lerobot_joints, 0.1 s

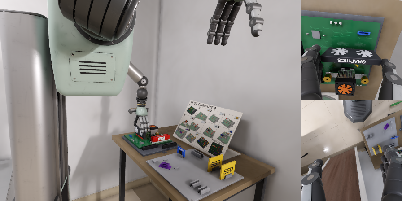R joints 157 32 -116 120 -74 54 82, 385 -142 574, 0 0 -100, 0 100 0, 126, tips 0 -75 145, 23 74 147, 0 74 147, -23 74 147. L joints 64 94 -105 96 -50 -2 21, 277 602 84, -2 0 -100, -35 94 0, 126, tips 0 76 144, 23 -74 147, 0 -76 146, -23 -75 146. Torso joints 905. Base. Camera 91 -561 482, 21 96 -18, 98 -20 5
{"right_j1.pos": 156.9, "right_j2.pos": 31.6, "right_j3.pos": -115.8, "right_j4.pos": 119.5, "right_j5.pos": -74.4, "right_j6.pos": 54.2, "right_j7.pos": 82.4, "right_grip.pos": 100, "right_thumb_x.pos": 0.0, "right_thumb_y.pos": -75.3, "right_thumb_z.pos": 145.1, "right_index_x.pos": 23.0, "right_index_y.pos": 73.6, "right_index_z.pos": 146.7, "right_middle_x.pos": 0.0, "right_middle_y.pos": 73.6, "right_middle_z.pos": 146.7, "right_ring_x.pos": -23.0, "right_ring_y.pos": 73.6, "right_ring_z.pos": 146.7, "left_j1.pos": 63.8, "left_j2.pos": 94.4, "left_j3.pos": -105.2, "left_j4.pos": 96.4, "left_j5.pos": -49.5, "left_j6.pos": -2.1, "left_j7.pos": 21.2, "left_grip.pos": 100, "left_thumb_x.pos": 0.0, "left_thumb_y.pos": 76.3, "left_thumb_z.pos": 144.4, "left_index_x.pos": 23.0, "left_index_y.pos": -74.4, "left_index_z.pos": 146.5, "left_middle_x.pos": 0.0, "left_middle_y.pos": -75.9, "left_middle_z.pos": 146.3, "left_ring_x.pos": -23.0, "left_ring_y.pos": -74.5, "left_ring_z.pos": 146.5, "t1.pos": 904.5, "forward.pos": 0.0, "left.pos": 0.0, "turn_left.pos": 0.0}

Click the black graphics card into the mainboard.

{"right_j1.pos": 156.8, "right_j2.pos": 31.6, "right_j3.pos": -115.8, "right_j4.pos": 119.5, "right_j5.pos": -74.4, "right_j6.pos": 54.2, "right_j7.pos": 82.4, "right_grip.pos": 100, "right_thumb_x.pos": 0.0, "right_thumb_y.pos": -75.3, "right_thumb_z.pos": 145.1, "right_index_x.pos": 23.0, "right_index_y.pos": 73.6, "right_index_z.pos": 146.8, "right_middle_x.pos": 0.0, "right_middle_y.pos": 73.6, "right_middle_z.pos": 146.8, "right_ring_x.pos": -23.0, "right_ring_y.pos": 73.6, "right_ring_z.pos": 146.8, "left_j1.pos": 63.8, "left_j2.pos": 94.5, "left_j3.pos": -105.1, "left_j4.pos": 96.7, "left_j5.pos": -49.7, "left_j6.pos": -2.2, "left_j7.pos": 21.2, "left_grip.pos": 100, "left_thumb_x.pos": 0.0, "left_thumb_y.pos": 74.6, "left_thumb_z.pos": 145.1, "left_index_x.pos": 23.0, "left_index_y.pos": -74.9, "left_index_z.pos": 146.2, "left_middle_x.pos": 0.0, "left_middle_y.pos": -72.9, "left_middle_z.pos": 147.3, "left_ring_x.pos": -23.0, "left_ring_y.pos": -75.0, "left_ring_z.pos": 146.1, "t1.pos": 904.5, "forward.pos": 0.0, "left.pos": 0.0, "turn_left.pos": 0.0}
